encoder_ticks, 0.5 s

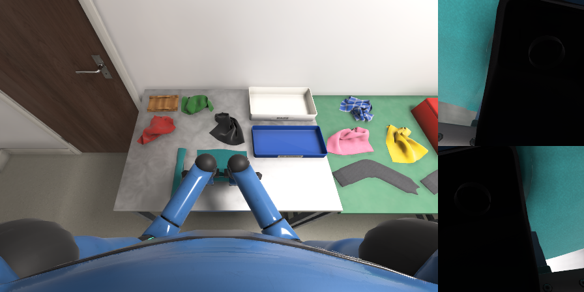R joints -26 -3 97 -3 -87 -62, 410 -67 19, 13 0 -99, 99 -3 13, 25. L joints -29 -1 95 -4 -87 -62, 412 44 19, 13 0 -99, -99 3 -13, 24. Torso joints 806. Base. Head 0 60. Camera 96 0 865, 50 0 -87, 0 -100 0
1749,2008,3155,2010,1059,1343,25,1713,2032,3131,2007,1059,1339,24,806,0,0,2048,2047,2733

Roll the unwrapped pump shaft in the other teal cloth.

1784,2081,3096,2059,944,1303,19,1747,2101,3072,2054,952,1310,18,806,0,0,2048,2047,2733
